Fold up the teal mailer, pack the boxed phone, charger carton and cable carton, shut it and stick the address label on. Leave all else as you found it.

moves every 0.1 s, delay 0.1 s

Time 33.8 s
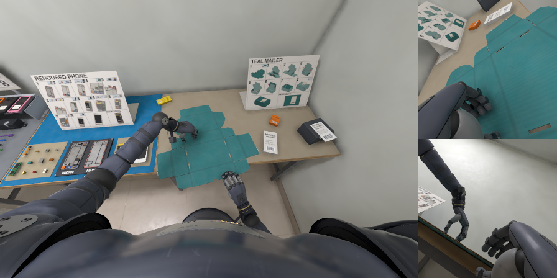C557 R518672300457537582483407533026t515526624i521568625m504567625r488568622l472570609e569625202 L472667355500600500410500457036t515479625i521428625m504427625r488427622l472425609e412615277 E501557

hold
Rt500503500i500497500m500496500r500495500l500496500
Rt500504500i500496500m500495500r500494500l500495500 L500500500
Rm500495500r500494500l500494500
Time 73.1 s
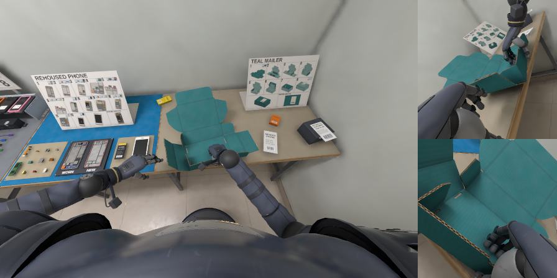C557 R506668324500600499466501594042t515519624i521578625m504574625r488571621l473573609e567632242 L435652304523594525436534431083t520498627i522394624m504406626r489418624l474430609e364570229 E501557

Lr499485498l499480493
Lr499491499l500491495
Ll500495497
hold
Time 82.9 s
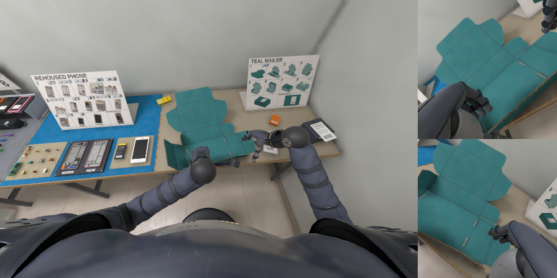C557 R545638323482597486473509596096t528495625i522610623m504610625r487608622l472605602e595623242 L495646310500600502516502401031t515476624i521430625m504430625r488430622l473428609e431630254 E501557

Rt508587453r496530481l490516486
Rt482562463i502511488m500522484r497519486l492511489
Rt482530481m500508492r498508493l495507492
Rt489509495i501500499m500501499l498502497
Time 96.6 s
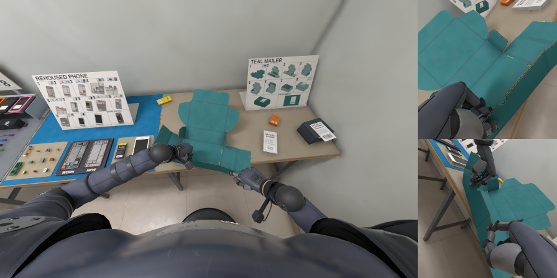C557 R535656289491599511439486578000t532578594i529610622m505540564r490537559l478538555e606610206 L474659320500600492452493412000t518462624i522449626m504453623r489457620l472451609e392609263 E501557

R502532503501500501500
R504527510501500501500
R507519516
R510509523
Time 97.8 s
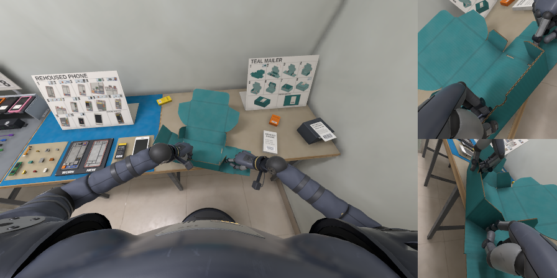C557 R535669314491599507422489561000t532578594i529608622m505540564r490537559l478538555e611612239 L474658319500600492452493412000t518462624i522449626m504453623r489457620l472451609e391609263 E501557

R473494514495485492500i500503499
R471494508494485490500i500504499
R472495502496486492500
R474497496498487495500
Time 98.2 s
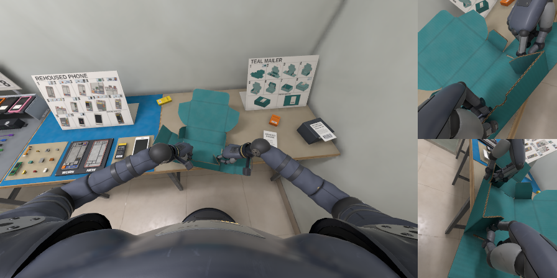C557 R523666320505600498408506538000t532578594i528610621m505540564r490537559l478538555e602615258 L474659319500600492452493412000t518462624i522449626m504453623r489457620l472451609e392609263 E501557

R480500491499489498500
R486501491499492500500i501501499
R493498495i501501499
R499492501500498500500t501500500i501500500
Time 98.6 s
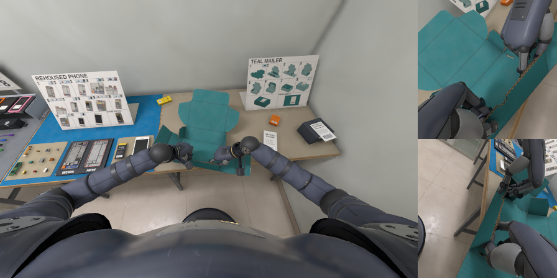C557 R516666316509600498404509525000t532578595i528611621m505540564r490537559l478538555e597616264 L474659319500600492452493412000t518462624i522449626m504454623r489457620l472451609e392609263 E501557

R502483505i501500500
R506473508
R510466510
R513462509i500499500
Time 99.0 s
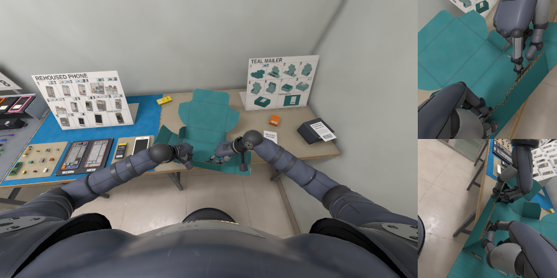C557 R517656318509600499403509524000t533578595i529611621m505540564r490537559l478538555e598614266 L474659319500600492452493412000t518462624i522449626m504453623r489457620l472451609e392609263 E501557

R511470507
R505486504
hold
hold
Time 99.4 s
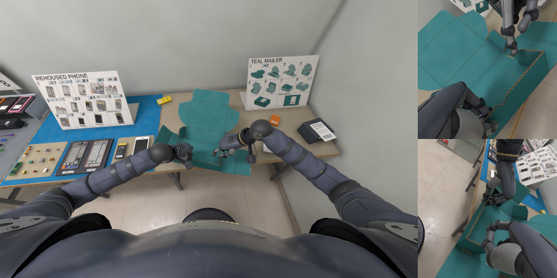C557 R521646319509600499403509524000t533578594i529610621m505540564r490537559l478538555e602610270 L474659319500600492452493412000t518462624i522449626m504453623r489457620l472451609e392609263 E501557

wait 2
R500501503
R500502504
R500502505
hold
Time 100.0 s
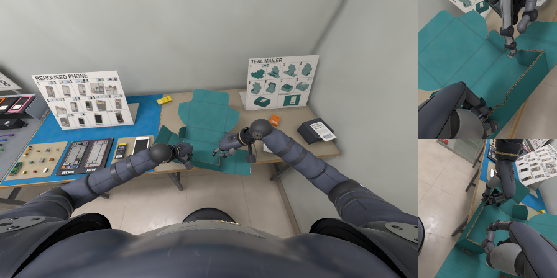C557 R521646320509600498403509524000t533578594i529610621m505540564r490537559l478538555e602610270 L474659319500600492452493412000t518462624i522449626m504453623r489457620l472451609e392609263 E501557

hold
hold
R518504490501507504500
R535507477503513509500
R542508471505515510500
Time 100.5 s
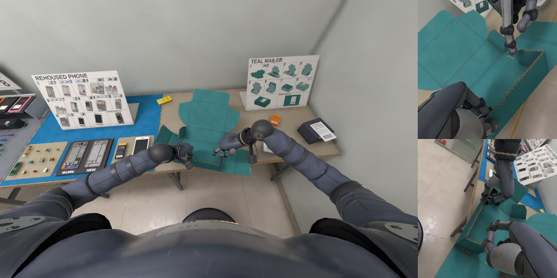C557 R524647318506600499404506528000t533578594i529610621m505540564r490537559l478538555e605609265 L474659319500600492452493413000t519462624i522449626m504454623r489457620l472451609e392609263 E501557

R542507472505515510500
R539508473504515510500
R536510475505514509500
R533515477506513510500
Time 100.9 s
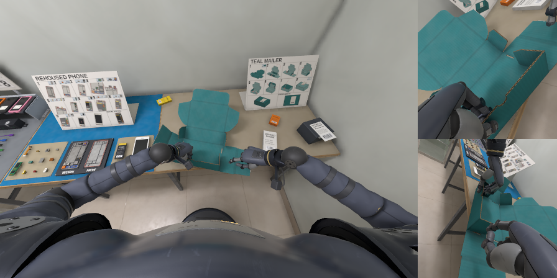C557 R541650306491599507413489549000t533578594i529610621m505540564r490537559l478538555e624597239 L474659320500600492452493412000t518462624i522449626m504453623r489457620l472451609e391609263 E501557

R530520480507512511500 L499511501
R526526483508510511500
R523532486509509511500 L499512501
R523536490511510511500
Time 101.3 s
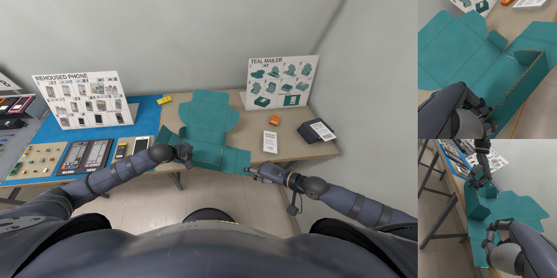C557 R552656297479596518425473560000t533578594i529610621m505540564r490537559l478538555e633579226 L474659320500600492452493412000t518462624i522449626m504453623r489457620l472451609e392609263 E501557

R522537492512509512500
R518537492511507512500
R513537494510506510500
R506538499507505507500
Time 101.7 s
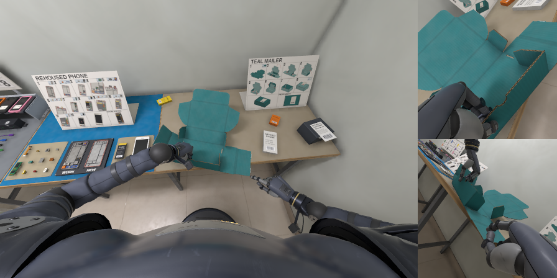C557 R563673292465585539442448563000t533578594i529610621m505540564r490537559l478538555e632583228 L474659319500600492452493412000t518462624i522449626m504454623r489457620l472451609e392609263 E501557

R498537506504503504500
R492527515502501502500
R488515520501500501500
R487501521
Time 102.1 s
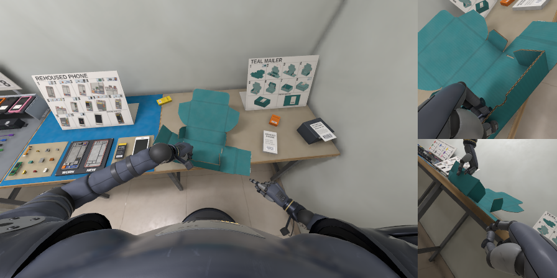C557 R562687294460579547449438560000t533578594i529610621m505540564r490537559l478538555e623598228 L474659320500600492452493412000t518462624i522449626m504453623r489457620l472451609e392609263 E501557

R487488519499499500500
R491472515499497499500
R495459512500496499500
R491455512499494500500
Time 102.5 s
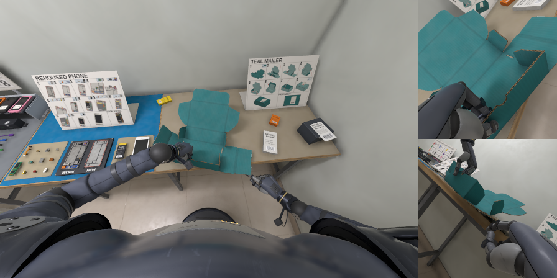C557 R557682301460579546448438559000t533578594i529609621m505540564r490537559l478538555e623598230 L474659320500600492452493412000t518462624i522449626m504454623r489457620l472451609e392609263 E501557

R484456514499491500500
R478460516498491498500
R473464517497492497500i500501500
R468469517497493497500
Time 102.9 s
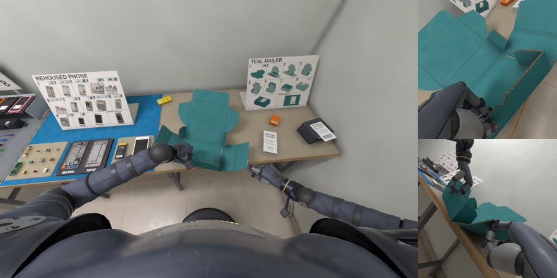C557 R551663306456580540440440554000t533578594i529609621m505540564r490537559l478538555e630587234 L474659320500600492452493412000t518462624i522449626m504454623r489457620l472451609e392609263 E501557

R465473517497496497500
R461479517497501497500i500502500
R459486515496505497500
R461496511495505495500i501503499
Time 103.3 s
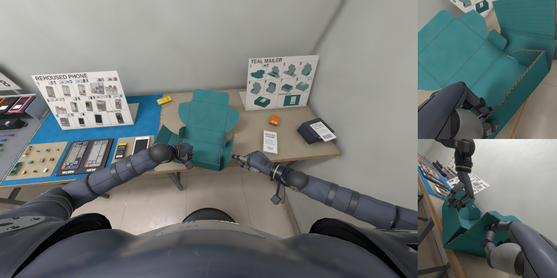C557 R535651312458584535435446553000t533578594i529608622m505540564r490537559l478538555e627592238 L474659319500600492452493412000t518462624i522449626m504454623r489457620l472451609e392609263 E501557

R464505510494503492500i501503499
R471514509491501490500i501502499
R480518507491500490500i501503498
R492509504494500494500i501503498
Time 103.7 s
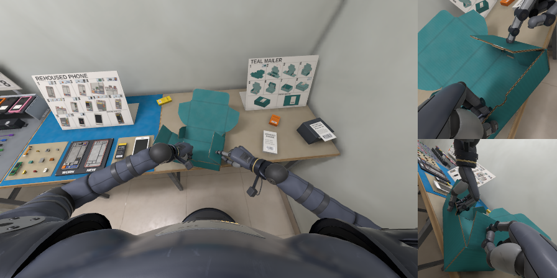C557 R520652315469591528432458561000t533578594i529610622m505540564r490537559l478538555e611612236 L474659320500600492452493412000t518462624i522449626m504453623r489457620l472451609e392609263 E501557

R504496501498500499500i500501499
R519487498501500501500
R530486495502500502500
R537491494i500499501
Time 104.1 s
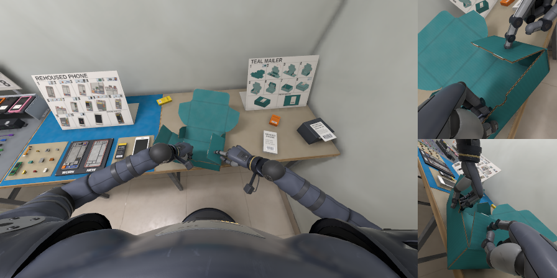C557 R522651315473593525431463562000t533578594i529613620m505540564r490537559l478538555e612611237 L474659320500600492452493412000t518462624i522449626m504453623r489457620l472451609e392609263 E501557

R541498494501500501500i501499501
R542506494501500501500i500498501
R542511494i500497501
R542511493498500498500
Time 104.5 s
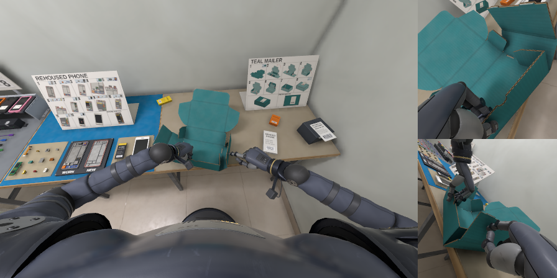C557 R539649311471592527432460561000t533578594i529612621m505540564r490537559l478538555e627593233 L474659320500600492452493412000t518462624i522449626m504453623r489457620l472451609e392609263 E501557

R539508494495500496500i500499500
R524504497496500496500
R509502501
hold
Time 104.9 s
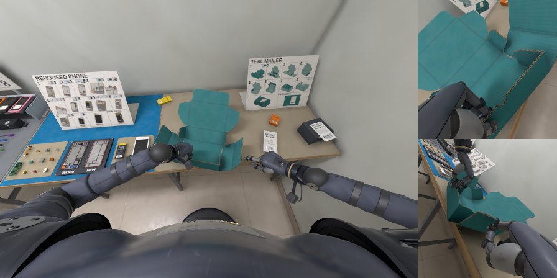C557 R555652308474594524430465563000t533578594i529609621m505540564r490537559l478538555e635576236 L474659319500600492452493412000t518462624i522449626m504454623r489457620l472451609e392609263 E501557

hold
hold
Rt499493508i499500501m500499504r500500501
Rt497473523i496499502m500500523r500497512l501498504
Rt490439532i494497503m500526553r499508544l501497526
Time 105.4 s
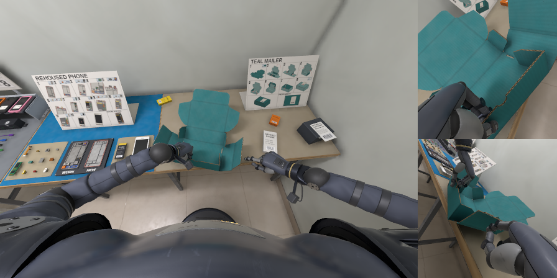C557 R555652308475594523430466563000t533575599i528610622m505539567r490537560l478537555e635575236 L474659320500600492452493412000t518462624i522449626m504454623r489457620l472451609e392609263 E501557

Rt487424521i494496502m499559554r497545561l498520550
Rt486438506i496497501m499558535r498570546l493560545
Rt490463496m499537509r498561518l492564522
Rm500519500l497543498
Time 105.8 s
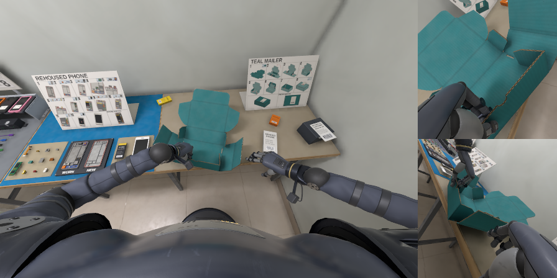C557 R555652308475594523430466563086t519497626i522604625m504593626r488588624l474573611e635575236 L474659320500600492452493412000t518462624i522449626m504454623r489457620l472451609e392609263 E501557

Rr500510498
Rl501507497
R499496501499499500500t500505501i500496500m500494499r500496500l500484504
R495478499498496497500t500514502i500489501m500488500r500488500l500486505
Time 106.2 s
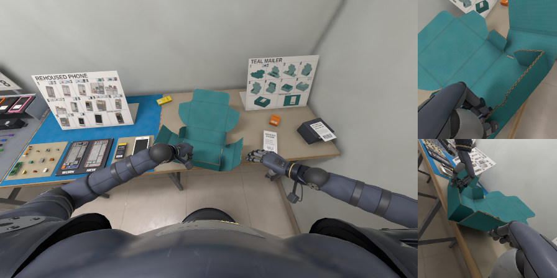C557 R555652308475594523430466563096t515488623i521603625m504606625r488606621l472601604e635575236 L474659320500600492452493412000t518462624i522449626m504454623r489457620l472451609e392609263 E501557

R488461499496494494500t500516501i500490500m500488500r500488500l500495502
R476459505495492493500t500513500m500487500r500489500l500497501
R466466512495491493500t500510500i500493499m500488500r500488500l501493500e491527519
R459478519495491493500t500512500i500490500m500488500r500488500l501493501e479551531
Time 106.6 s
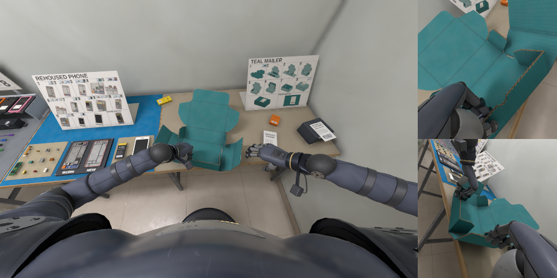C557 R547637308481597516421475557070t515505624i521591626m504589625r488591622l472587609e636570240 L474659320500600492452493412000t518462624i522449626m504453623r489457620l472451609e392609263 E501557

R455490523495491493500t500512500i500489500m500488500r500488500l500495500
R453499526495492493500i500489500m500495500r500495500l500495500
R453505527496493494500t500502500i500496500m500495500r500495500l500496500
R454511526497494495500t500498500m499500500r500497500
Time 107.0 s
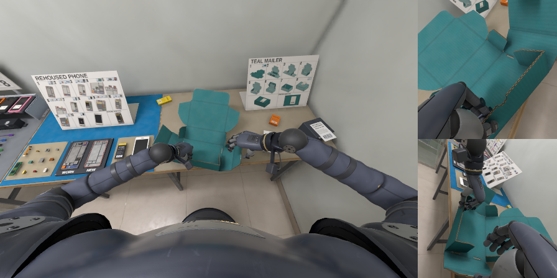C557 R530632315489599508414486548047t515517625i521579626m504578625r488579622l472580609e623593257 L474658320500600492452493412000t518462624i522449626m504454623r489457620l472451609e392609263 E501557

R455516524497494495500t500504499i500498499m500497499r500497500
R457521522497495495500t500502500i500497500m500499500
R459526519498496496500t500506499i500496499m500498500
R465532515498496497500t499500500i500500501m500501500
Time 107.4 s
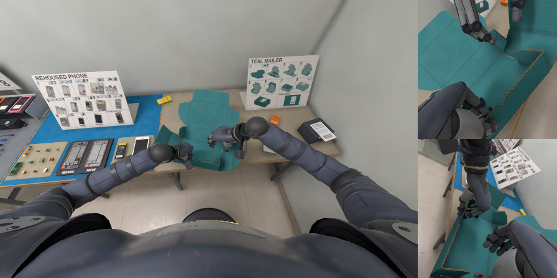C557 R511638325497600502409496541042t515519624i521576625m504575625r488576622l473578609e602605276 L474658319500600492452493412000t518462624i522449626m504454623r489457620l472451609e392609263 E501557

R473536511499497498500t500499500i500501500m500500501
R486541506i500501500
R497543502500500500500m500499500
R501541501
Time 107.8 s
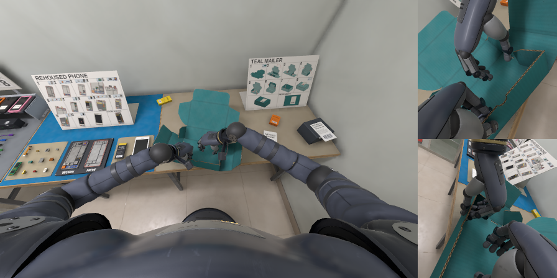C557 R499656329500600500407500537042t515519624i521575625m504575626r488576622l473578609e589611281 L474658319500600492452493412000t518462624i522449626m504453623r489457620l472451609e392609263 E501557

R501536502
R500526502
R500516502
R502510501m500501500
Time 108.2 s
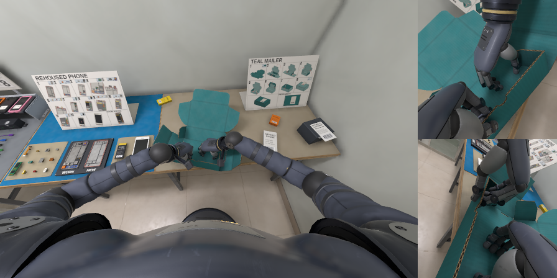C557 R499668329500600501407499537042t515517624i521575625m504575625r488576622l473578609e587615277 L474659320500600492452493412000t518462624i522449626m504453623r489457620l472451609e392609263 E501557

R502510501
hold
Rt500504500i500499500m500499500
Rt500509499i500497500m500498500 Lt501470485i497515492
Rt501514498i500494499m500497499 Lt500483494i499501499m500497500r499498501
L499512500t498511503i499474502m499471505r497482505l497493502
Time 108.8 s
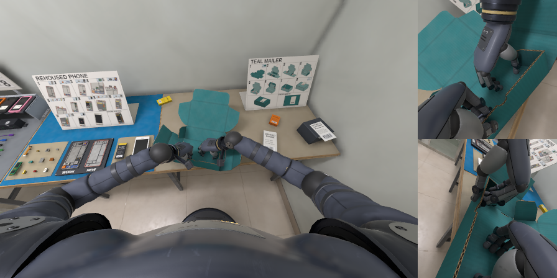C557 R498668330500600501407500537042t515517624i521575625m504574625r488576622l473578609e586615278 L474659320500600492452493412000t519462624i524449626m504453623r489457620l472451609e392609264 E501557

Lt495548498i496445496m499437499r496450504l491473502
Rt500511499m500499500 Lt497571486i499429482m500431489r498428491l493446493
Lt497559482i498451483m501449483r499435481l497438478
Lt497532483m501475486r503463483l506455475
